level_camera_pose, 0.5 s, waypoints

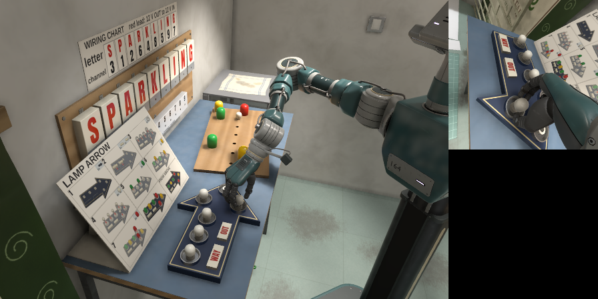R 69 695 778, 0 100 1, -82 0 -57, 35, tips 14 22 125, 24 72 126, 6 72 125, -10 40 65, -22 40 57. Base. Camera 758, 2 55 83, 100 -3 0
R517674445500600501418500443035t500500500i500500500m500500500r500500500l500500500 B500500500

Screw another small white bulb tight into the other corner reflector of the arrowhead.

R517674445499600500475500403035r500500501l501500502
